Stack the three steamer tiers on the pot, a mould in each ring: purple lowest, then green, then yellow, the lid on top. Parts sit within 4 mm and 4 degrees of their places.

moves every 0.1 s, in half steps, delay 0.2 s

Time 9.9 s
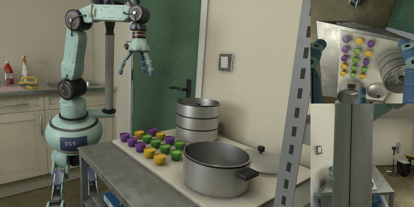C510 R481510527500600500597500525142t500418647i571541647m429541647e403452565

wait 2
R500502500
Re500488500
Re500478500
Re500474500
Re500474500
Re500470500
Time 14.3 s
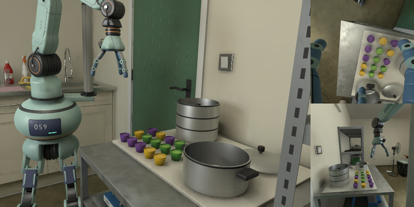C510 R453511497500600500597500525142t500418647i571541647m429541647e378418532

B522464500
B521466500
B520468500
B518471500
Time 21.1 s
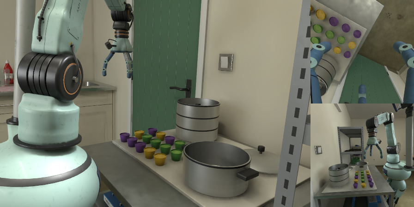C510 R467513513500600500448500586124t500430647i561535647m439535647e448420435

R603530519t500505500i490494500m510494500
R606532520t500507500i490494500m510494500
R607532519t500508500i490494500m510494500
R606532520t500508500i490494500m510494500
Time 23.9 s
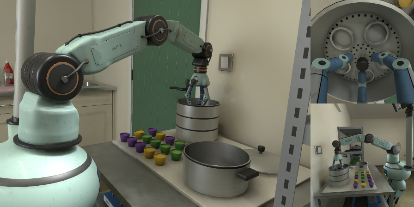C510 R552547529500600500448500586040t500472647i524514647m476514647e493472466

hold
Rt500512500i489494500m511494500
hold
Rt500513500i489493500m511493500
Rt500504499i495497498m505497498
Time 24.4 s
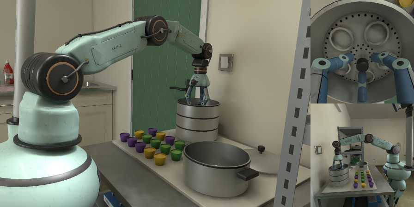C510 R552547529500600500448500586031t500477647i520512647m480512647e493471466

Rt500510494i487492492m513492492
Rt500518489i477487484m523487484
Rt500521487i474485481m526485481
Rt500520489i475486483m525486483
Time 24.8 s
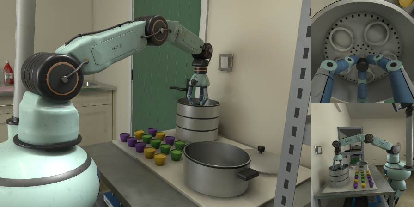C510 R552547529500600500448500586019t500483646i515509647m485509647e493472466

R500496500
R500492500
R500484500
R500476500
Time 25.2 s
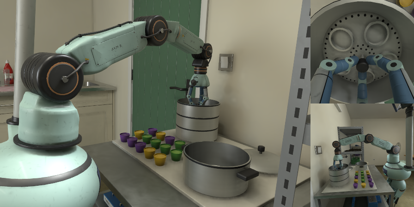C510 R552547529500600500448500586017t500484646i515508646m486509646e493471466

R499470491
R498462478
R498460456
R495470434
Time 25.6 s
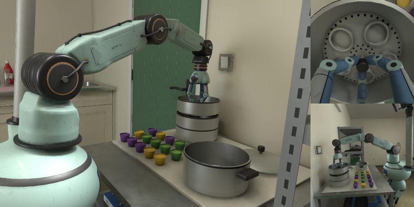C510 R552542528500600500448500586017t500484646i515508646m486509646e492467464

R494486413
R494496399
R495502393
R494504395
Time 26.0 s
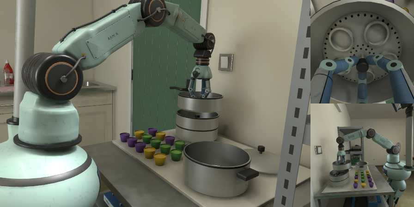C510 R551537512500600501448500586017t500484646i515508646m486509646e489450453

R494506395
R495506396
R494508395
R493508397
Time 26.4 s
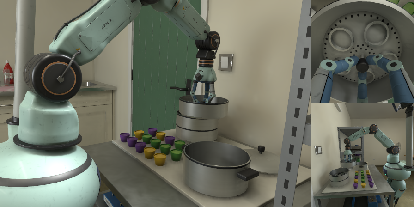C510 R550539489500600501448499586017t500484646i515508646m486509646e486439440

R494510395
R495512396
R495514396
R494514395
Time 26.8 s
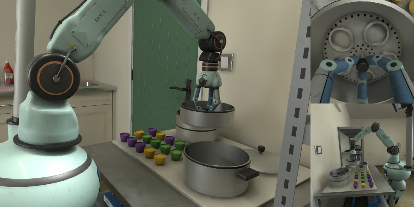C510 R549541465500600501448499586017t500484646i515508646m486509646e483433430

R493512397
R494512395
R495512403
R497512414
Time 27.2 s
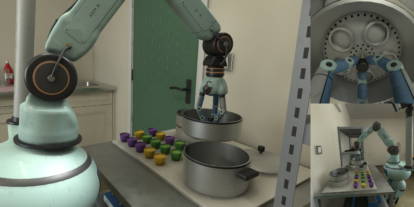C510 R548545442500600501448499586017t500484646i515508646m486509646e482429421

R497508433
R498504456
R498502478i475487483m524485483
R499500491
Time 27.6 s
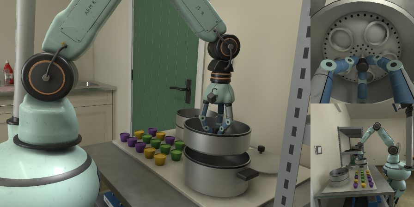C510 R548547425500600501448499586017t500484646i515508646m486509646e482428415

hold
hold
hold
R501506502
R504516502
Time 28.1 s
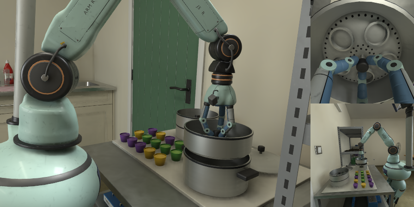C510 R547548423500600500448500586017t500484646i514509646m485508646e482428415

R504518502
R502518503
R501516502
R500514500
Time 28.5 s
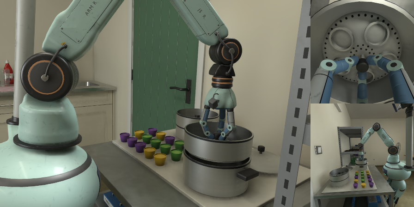C510 R548551423500600500448500586017t500484646i514509646m485508646e485430415

R499512498
R499508498
R500504500
hold
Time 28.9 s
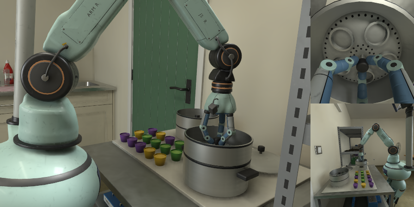C510 R548554423500600500448500586017t500484646i514509646m485508646e486431416

hold
Rt500510496i487493493m514492493
R500500500t500499500i499500500m501500500
R500498500t500498500i502501500m498501500
R500496500t500496500i503502500m497502500
R498486501t500490500i509505500m491505500
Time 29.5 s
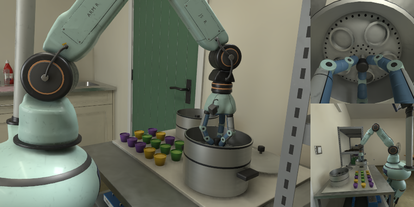C510 R548554423500600500448500586021t500482646i516509647m484509647e486431416

R499476506t500477500i520512500m479512499
R495464518500498500500t500481500i518510500m482510500
R488454534500496500500i512507500m488507500
R479456556500494500500
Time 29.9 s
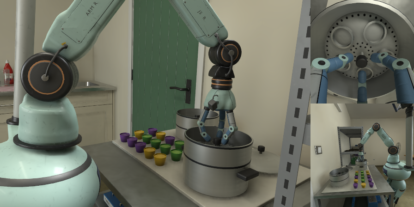C510 R548549425500600500448500585057t500463647i531518647m468518646e483429416

R472464575500492500500
R468478587500490500500
R467492593501490502500
R466504595501490502500
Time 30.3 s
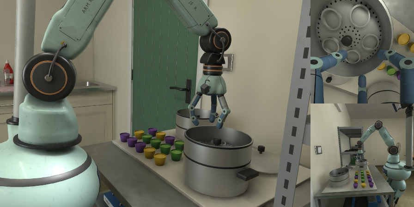C510 R542541440501600500443501582065t500460646i535520647m464520647e476426420

R467516593501490502500
R466530591500490500500
R468540587500490500500
R469550584501490502500
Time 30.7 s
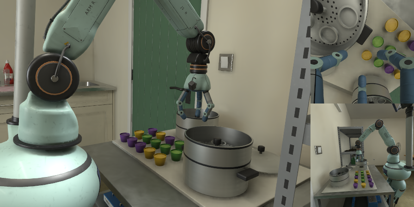C510 R534544461500600499437501577065t500460646i535520647m464520647e475427428

R471554581503492501500
R471556581503492501500
R469556582502490499500
R469558582502490499500
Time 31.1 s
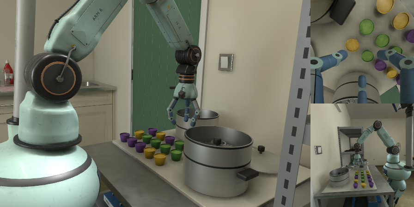C510 R528556479500600499432500573065t500460646i535520647m464520647e479434440

R470556579501492502500
R475550571501492502500
R478542562502494499500
R483530544502496499500
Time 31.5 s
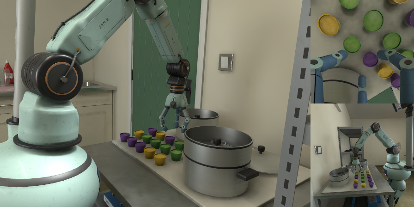C510 R521568496499600499427500568065t500460646i535520647m464520647e481443452

R490518525
R496508512502498499500
hold
hold
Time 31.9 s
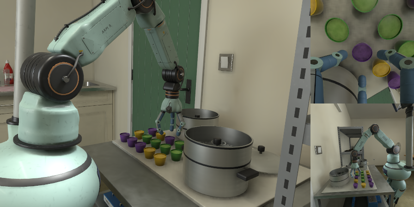C510 R519573503500600500425500566065t500460646i535520647m464520647e481447457

R501516502
R502532503
R501534502
R500526500
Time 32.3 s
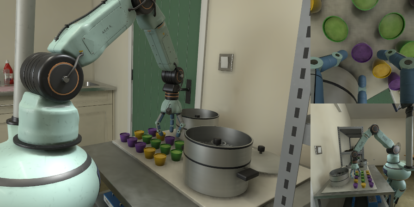C510 R519576504500600500425500566065t500460646i535520647m464520647e482449459

R500514500
hold
hold
Rt500505500i497498500
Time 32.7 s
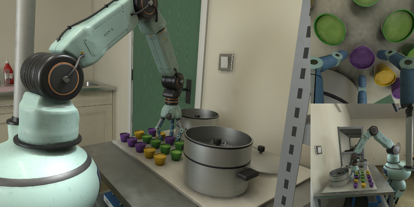C510 R519580504500600500425500566065t500460646i535520647m464520647e483451460

Ri498498501
Rt500505500
Rt500503500i498499501
Ri497498501
Ri496498500
Ri496498500
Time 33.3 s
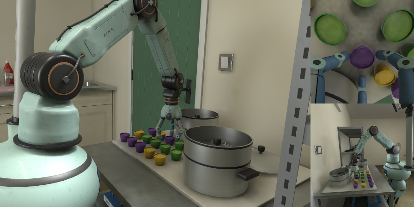C510 R519580504500600500425500566060t500465646i533519648m464520647e483451460

Ri495498500
Ri496498500
Ri496497500
Rt500501501i495496499
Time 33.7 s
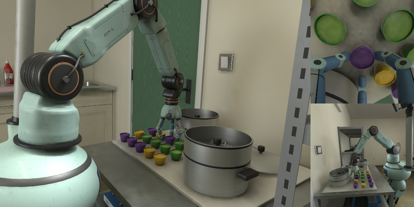C510 R519580504500600500425500566056t500466646i528517648m464520647e483451460

hold
R500498500t500503501
R501488497t500504500
R503476493t500505499
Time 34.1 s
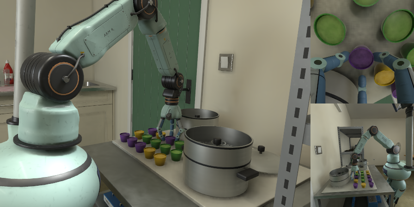C510 R519580504500600500425500566055t500465647i525515648m464520647e483451460

R509456485t500504498
R516438473498502501500
R527428454498504501500
R536426438500504500500
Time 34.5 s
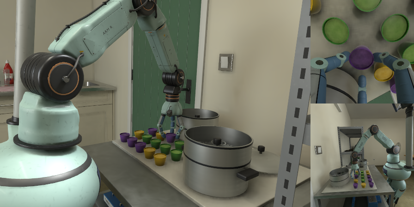C510 R520572501500600500425500566054t500466647i525516648m464520647e481445455

R540430426500504500500
R543436420500506500500
R545442419498506501500
R548444419498506501500
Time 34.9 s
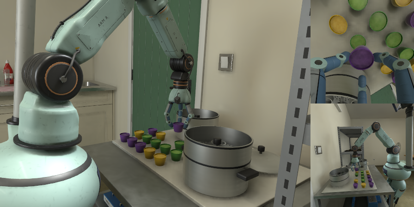C510 R528557487500600500428500569054t500466647i525516648m464520647e479435442

R548442416498506501500
R547444417500506500500
R548448416500506500500
R547458415497506499500
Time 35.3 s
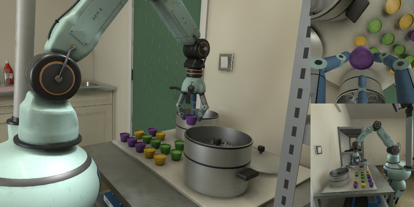C510 R539544469499600500431499572054t500466647i525516648m464520647e478430431

R548480416497506499500
R546504423
R535528437500504500500
R525542453
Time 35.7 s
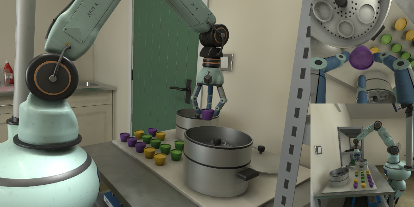C510 R549537450500600500434500575054t500466647i525516648m464520647e481429424

R514538474499502498500
R506528487
R502514496
hold
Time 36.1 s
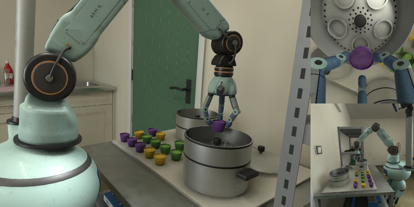C510 R554545442500600500435500576054t500466647i525516648m464520647e486432422

R500500500
hold
R500504500
R500518500
R500532500
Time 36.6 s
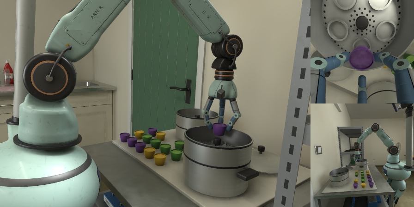C510 R554546441500600500435500576054t500466647i525516648m464520647e487433422

R500538500
R500534500
R500526500
R500516500
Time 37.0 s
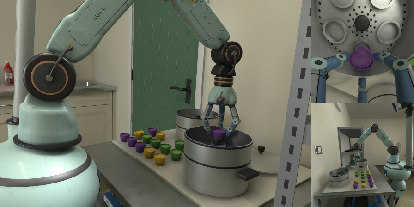C510 R554553441500600500436500576054t500466647i525516648m464520647e490436423

R498510501
hold
hold
R500500500t500499500i498497499
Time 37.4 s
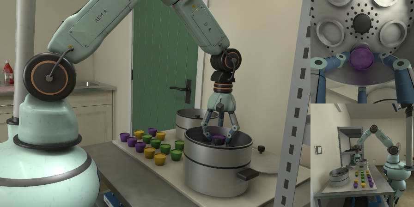C510 R554556441500600500436500576054t500466647i525516648m464520647e491437424

R500498500t500499500i499499500
R500496500i501501500m499501500
R500492500t500498500i503502500m497502500
R500484500t500496500i505503500m495503500
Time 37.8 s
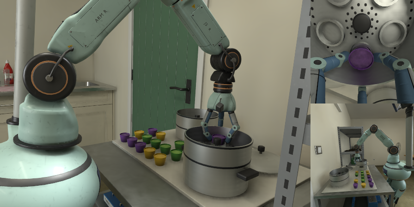C510 R554556441500600500435500576055t500465647i525516648m464521647e491436424

R499472503500502500500t500494500i511505499m497502500
R493454512500506500500t500496500i509504499m501499500
R486440526500510500500i506502499m504498500
R474444545498518501500
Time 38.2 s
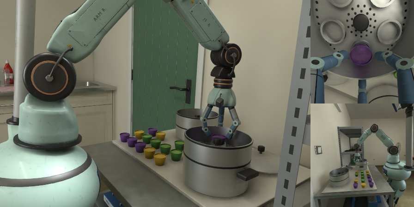C510 R554550442500600500437500578067t500459647i534521647m461523647e487434423

R464458562498524501500
R456482579501530502500
R449502587501536502500
R447516591500538500500
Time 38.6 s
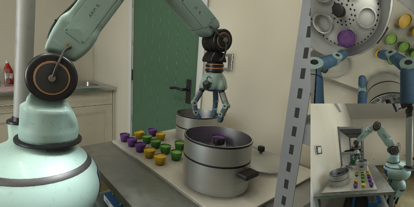C510 R546540455500600500452500588066t500459647i536521647m464521647e480430427

R445522595500538500500
R443524596501538502500
R445524595503538501500
R446524594502538499500
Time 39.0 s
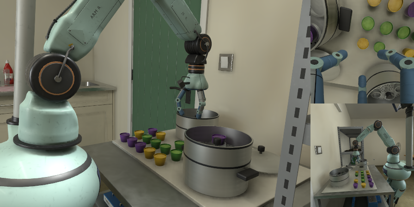C510 R534545476500600499479501598066t500459647i536521647m465521647e477431435

R445524595500540500500
R445522595501540502500
R445522592503538501500
R446528590502536499500
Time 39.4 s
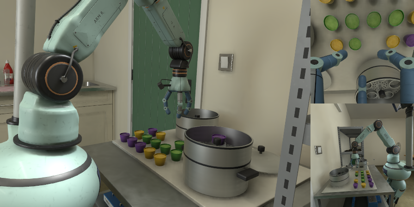C510 R521550497500600499509501600066t500459647i536521647m465521647e475435446

R448536586500536500500
R454550580501532502500
R458562575503530501500
R465566561503526501500
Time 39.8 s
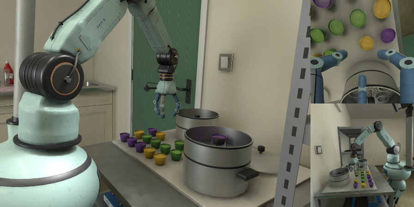C510 R510558516500600499534501594066t500459647i536521647m465521647e473442459

R473562546502520499500
R482548531502512499500
R490530518503506501500
R495514508501504502500
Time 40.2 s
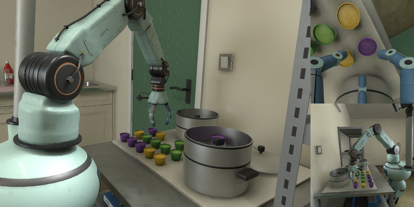C510 R503571527500600499548500587066t500459647i536521647m465521647e473452469

hold
hold
R498516501
R498530501
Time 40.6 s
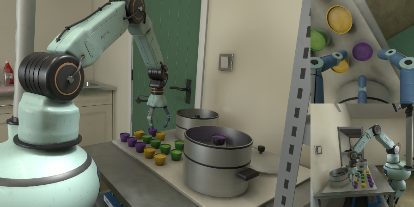C510 R503573528499600500550500587066t500459647i536521647m465521647e473453470

R500532500
R500524500
R499514498
hold
